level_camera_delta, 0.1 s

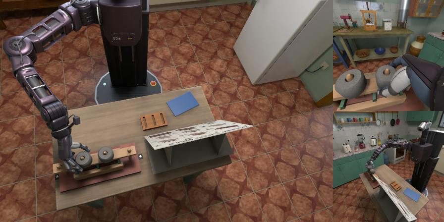R -221 841 218, 59 79 -14, -25 2 -97, 60, tips 13 5 105, 19 79 107, 5 78 105, -9 35 48, -18 35 43. Base. Camera 986, 9 88 46, 99 -11 0

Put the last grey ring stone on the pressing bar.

R500491500500500500520t500482498i501511497m500512500r500499504l500499503
